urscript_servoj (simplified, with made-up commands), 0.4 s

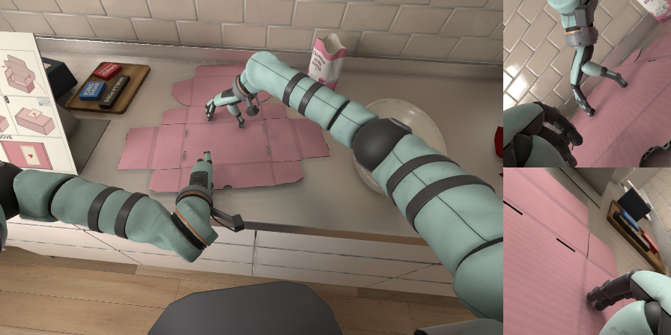R joints 70 22 -48 56 96 -69 -11, 607 1 13, 2 2 -100, 42 91 2, 81, tips 13 -7 102, 18 89 104, 3 90 105. L joints 68 37 -90 130 42 -128 150, 416 49 22, 46 -2 -89, -89 4 -46, 34, tips 13 -7 92, 13 -70 91, 5 -36 63. Torso joints 261. Base. Head -7 50. Camera 118 -8 486, 56 -8 -83, -12 -99 1
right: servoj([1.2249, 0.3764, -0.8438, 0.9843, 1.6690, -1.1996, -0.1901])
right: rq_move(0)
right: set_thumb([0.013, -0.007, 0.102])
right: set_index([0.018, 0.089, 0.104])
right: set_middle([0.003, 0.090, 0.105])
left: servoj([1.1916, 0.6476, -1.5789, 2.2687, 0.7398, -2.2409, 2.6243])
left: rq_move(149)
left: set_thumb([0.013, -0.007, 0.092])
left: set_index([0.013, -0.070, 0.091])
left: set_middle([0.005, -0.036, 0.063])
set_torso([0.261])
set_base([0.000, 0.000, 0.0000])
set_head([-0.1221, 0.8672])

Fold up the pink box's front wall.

right: servoj([1.2256, 0.3567, -0.8489, 0.9380, 1.6739, -1.2048, -0.2129])
right: rq_move(40)
right: set_thumb([0.014, -0.005, 0.103])
right: set_middle([0.004, 0.078, 0.107])
left: servoj([1.2392, 0.6711, -1.5241, 2.2670, 0.7890, -2.2107, 2.5830])
left: rq_move(196)
left: set_thumb([0.013, -0.012, 0.090])
